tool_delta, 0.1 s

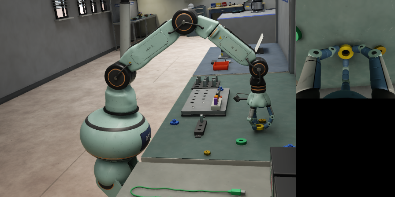R 410 566 1317, -1 100 0, 82 0 57, 37, tips 0 -26 146, 23 14 146, -23 13 146. Base. Camera 572, -3 29 96, 99 11 0

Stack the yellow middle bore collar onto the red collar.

R521509481500500500485t500508497i490493496m509495496 B500500500
